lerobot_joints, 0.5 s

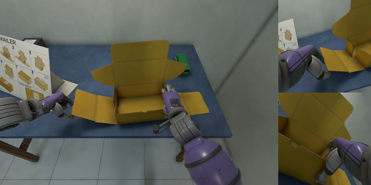R joints 14 17 -25 115 -21 -47 38, 475 -116 70, 44 1 -90, 90 3 44, 96, tips 14 -12 121, 21 109 122, 4 119 119, -12 108 121. L joints 65 81 -80 121 29 -32 84, 415 270 106, 4 -33 -94, -99 -12 0, 18, tips 15 -24 124, 15 -70 125, 6 -44 74, -10 -40 66. Torso joints 480. Base. Head 0 52. Camera 136 0 584, 62 0 -79, 0 -100 0
{"right_j1.pos": 13.9, "right_j2.pos": 17.0, "right_j3.pos": -24.5, "right_j4.pos": 114.8, "right_j5.pos": -21.5, "right_j6.pos": -47.5, "right_j7.pos": 38.3, "right_grip.pos": 100, "right_thumb_x.pos": 13.6, "right_thumb_y.pos": -11.8, "right_thumb_z.pos": 121.4, "right_index_x.pos": 21.1, "right_index_y.pos": 108.5, "right_index_z.pos": 121.7, "right_middle_x.pos": 3.9, "right_middle_y.pos": 119.0, "right_middle_z.pos": 119.2, "right_ring_x.pos": -12.3, "right_ring_y.pos": 108.1, "right_ring_z.pos": 120.5, "left_j1.pos": 64.8, "left_j2.pos": 81.4, "left_j3.pos": -80.4, "left_j4.pos": 121.2, "left_j5.pos": 28.7, "left_j6.pos": -32.1, "left_j7.pos": 83.7, "left_grip.pos": 19, "left_thumb_x.pos": 14.9, "left_thumb_y.pos": -23.5, "left_thumb_z.pos": 124.2, "left_index_x.pos": 14.6, "left_index_y.pos": -70.4, "left_index_z.pos": 125.2, "left_middle_x.pos": 6.3, "left_middle_y.pos": -43.6, "left_middle_z.pos": 73.9, "left_ring_x.pos": -9.9, "left_ring_y.pos": -40.1, "left_ring_z.pos": 65.5, "t1.pos": 480.2, "forward.pos": 0.0, "left.pos": 0.0, "turn_left.pos": 0.0, "pan.pos": -0.1, "tilt.pos": 51.9}

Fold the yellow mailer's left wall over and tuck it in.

{"right_j1.pos": 14.2, "right_j2.pos": 17.0, "right_j3.pos": -24.7, "right_j4.pos": 114.5, "right_j5.pos": -20.8, "right_j6.pos": -48.0, "right_j7.pos": 38.2, "right_grip.pos": 100, "right_thumb_x.pos": 14.6, "right_thumb_y.pos": -10.1, "right_thumb_z.pos": 122.5, "right_index_x.pos": 21.2, "right_index_y.pos": 109.0, "right_index_z.pos": 121.6, "right_middle_x.pos": 4.2, "right_middle_y.pos": 111.3, "right_middle_z.pos": 121.7, "right_ring_x.pos": -12.3, "right_ring_y.pos": 107.9, "right_ring_z.pos": 120.6, "left_j1.pos": 70.7, "left_j2.pos": 72.2, "left_j3.pos": -76.0, "left_j4.pos": 133.5, "left_j5.pos": 30.9, "left_j6.pos": -60.3, "left_j7.pos": 84.2, "left_grip.pos": 19, "left_thumb_x.pos": 15.4, "left_thumb_y.pos": -23.7, "left_thumb_z.pos": 124.2, "left_index_x.pos": 14.9, "left_index_y.pos": -69.5, "left_index_z.pos": 125.2, "left_middle_x.pos": 6.2, "left_middle_y.pos": -43.7, "left_middle_z.pos": 74.2, "left_ring_x.pos": -9.9, "left_ring_y.pos": -40.1, "left_ring_z.pos": 65.6, "t1.pos": 479.9, "forward.pos": 0.0, "left.pos": -0.1, "turn_left.pos": 0.0, "pan.pos": -0.1, "tilt.pos": 51.9}
